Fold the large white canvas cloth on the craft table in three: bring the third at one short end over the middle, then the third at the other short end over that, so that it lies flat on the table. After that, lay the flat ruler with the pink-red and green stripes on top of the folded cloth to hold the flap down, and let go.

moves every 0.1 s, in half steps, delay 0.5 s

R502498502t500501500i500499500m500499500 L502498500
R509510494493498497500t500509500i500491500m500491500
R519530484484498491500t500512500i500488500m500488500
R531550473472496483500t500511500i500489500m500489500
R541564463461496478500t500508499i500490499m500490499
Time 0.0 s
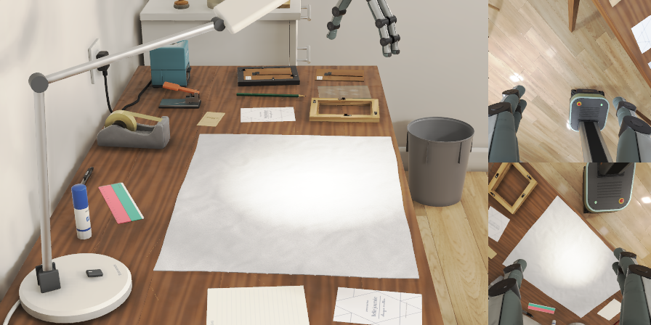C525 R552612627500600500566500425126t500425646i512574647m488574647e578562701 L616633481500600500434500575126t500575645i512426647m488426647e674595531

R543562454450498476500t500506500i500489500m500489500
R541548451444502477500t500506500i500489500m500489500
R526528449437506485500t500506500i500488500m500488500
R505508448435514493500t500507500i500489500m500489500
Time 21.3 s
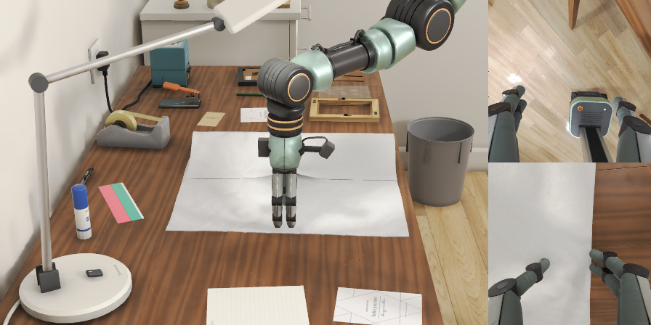C525 R513671568500600500491500400059t500461645i512537646m488538647e577599615 L616653481500600500434500575126t500575645i512426647m488426647e674616531

R504510509t500523495i500483497m500483497
R505512513t500532490i500476494m500476494
R505510513t500529490i500477494m500477494
R505506515t500519494i500482496m500482496
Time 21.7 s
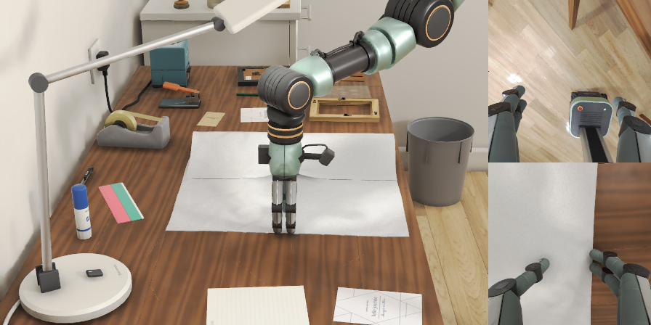C525 R513674567500600500491500400059t500461645i512537646m488538646e576598614 L617653481500600500434500575126t500575645i512426647m488426647e674616531

R505504513t500507500i500490500m500491500
R505504513t500500504i500497502m500497502
R503508514500502500500t500497504i500500502m500500502
R503510516t500496504i500501502m500501502
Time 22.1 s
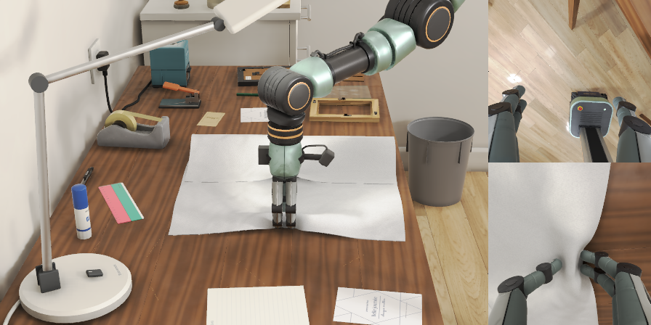C525 R513675569500600500491500400016t500486639i512519642m488519643e576599614 L616654481500600500434500575126t500575645i512426647m488426647e674616531

R504512518t500498502i500499502m500500502
R504512520502500498500t500502500i500496500m500496500
R505512522t500505498i500493499m500493499
R507512521t500514493i500486495m500486495
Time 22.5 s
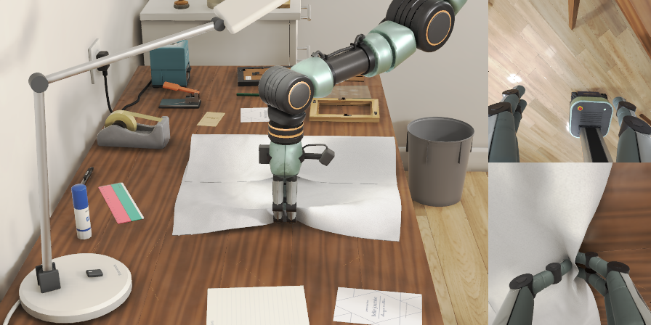C525 R513675570499600499491499400000t500494639i512510642m488509642e577601616 L616653481500600500434500575126t500575645i512426647m488426647e674616531

R506512519t500516491i500485494m500485494
Rt500516491i500485494m500485494
Rt500516491m500485494
hold
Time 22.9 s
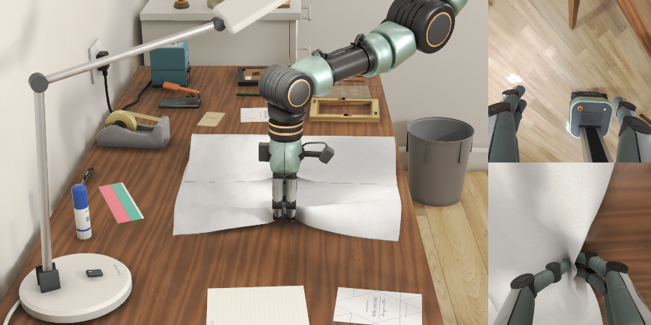C525 R513675572499600498491498400000t500494641i512509643m488509643e577602618 L617653481500600500434500575126t500575645i512426647m488426647e674616531

R504512511m500484494
hold
Ri500485493m500484493
Rt500517490
hold
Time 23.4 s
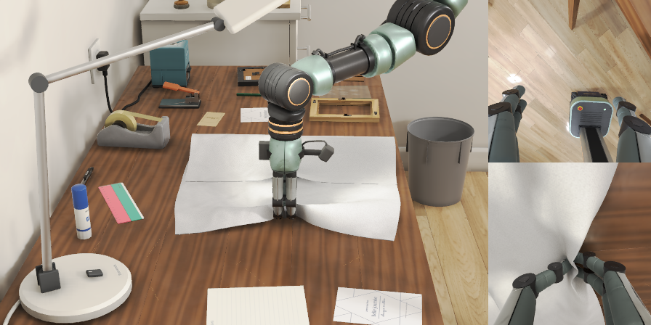C525 R513675573499600498491498400000t500496640i512507643m488507643e578603619 L616653481500600500434500575126t500575645i512426647m488426647e674616531

R505508513
R507486521496500499500
R506458529485500499500
R505430542478500501500i500484493
R509418553474500501500
R510420565472500502500m500484493
R510430576472500502500
R510448586476500501500t500518489m500484492
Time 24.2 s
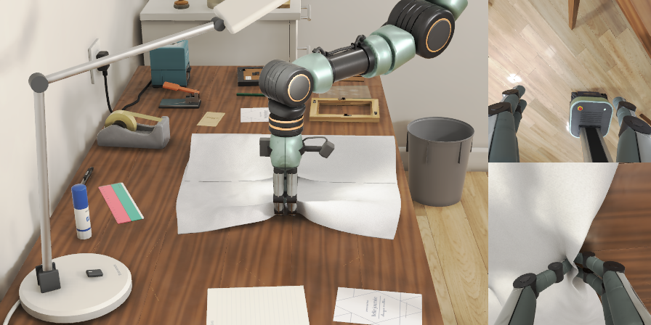C525 R514673576500600496491496401000t500496641i512507643m488507644e579605622 L616654480500600500434500575126t500575645i512426647m488426647e674616531

R510464596480500500500i500484492m500484492
R511480600484500499500
R511490602490500500500
R512506598500500500500
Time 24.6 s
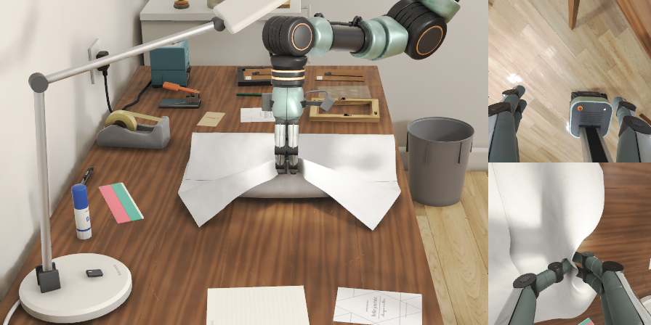C525 R515657587498597477491477403000t500495641i512506644m488507644e580612643 L616653481500600500434500575126t500575645i512426647m488426647e674616531

R512520596512500498500
R511532590520500496500
R508538588524500497500
R509544570522500497500
